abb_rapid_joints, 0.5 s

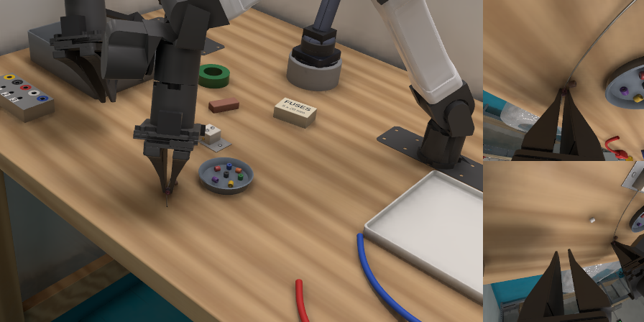R joints 23 17 100 39 74 0, 406 -100 63, 24 41 -88, -48 84 26, 14. L joints 32 36 81 54 111 72, 447 82 14, 31 23 -92, -65 76 -3, 7. Camera 956 615 556, -65 -52 -56, -67 74 9
T_ROB_R: MoveAbsJ [23.0,17.0,100.3,39.2,73.6,0.2], vmax, fine, tool0;
T_ROB_R: g_MoveTo 14.0;
T_ROB_L: MoveAbsJ [32.3,36.0,81.0,54.5,111.3,71.6], vmax, fine, tool0;
T_ROB_L: g_MoveTo 6.8;

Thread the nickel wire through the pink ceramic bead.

T_ROB_L: MoveAbsJ [32.9,38.6,76.2,56.9,111.6,72.5], vmax, fine, tool0;
T_ROB_L: g_MoveTo 19.8;
